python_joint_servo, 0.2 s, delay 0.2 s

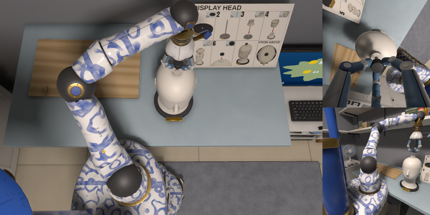R joints 145 -45 79 91 44 97 123, 434 -170 355, 0 0 -100, -99 11 0, 27, tips 0 -19 146, 20 12 146, -19 11 146. Torso joints 571. Base. Camera -29 -116 1213, 33 0 -94, 1 -100 0
arm.servo_j([2.535, -0.780, 1.377, 1.585, 0.769, 1.699, 2.142])
arm.gripper.move(0.027)
arm.move_thumb(0.000, -0.019, 0.146)
arm.move_index(0.020, 0.012, 0.146)
arm.move_middle(-0.019, 0.011, 0.146)
torso.move(0.571)
base.move(0.000, 0.000, 0.000)

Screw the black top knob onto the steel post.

arm.servo_j([2.516, -0.623, 1.522, 1.573, 0.619, 1.606, 1.550])
arm.gripper.move(0.012)
arm.move_thumb(0.001, -0.006, 0.140)
arm.move_index(0.004, 0.002, 0.137)
arm.move_middle(-0.004, 0.002, 0.138)
